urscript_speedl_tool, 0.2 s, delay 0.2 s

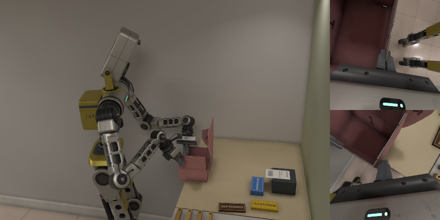R 25 983 1583, 52 84 11, 46 -17 -87, 0. L 51 1056 1768, -14 84 -52, -97 0 26, 2. Base. Camera 1897, -2 39 92, 100 6 0

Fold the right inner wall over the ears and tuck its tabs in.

speedl(in_tool([0.042, -0.007, 0.003, 0.24, -0.51, 0.93]), a=5) # right
rq_move(209) # right
speedl(in_tool([0.000, 0.000, 0.000, 0.00, 0.00, 0.00]), a=5) # left
rq_move(255) # left
set_base([0.000, 0.000, 0.00])
